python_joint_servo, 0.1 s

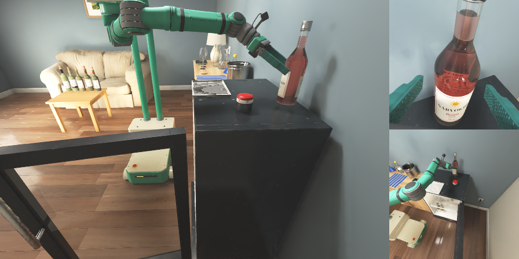R joints -23 100 -97 80 -128 48 64, 522 784 1139, 43 72 -54, 86 -51 0, 106. Camera 1239 405 1298, -86 1 -52, 2 100 -1
arm.servo_j([-0.394, 1.749, -1.694, 1.395, -2.242, 0.836, 1.122])
arm.gripper.move(0.106)

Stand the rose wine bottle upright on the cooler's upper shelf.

arm.servo_j([-0.454, 1.722, -1.706, 1.259, -2.208, 0.787, 1.047])
arm.gripper.move(0.098)
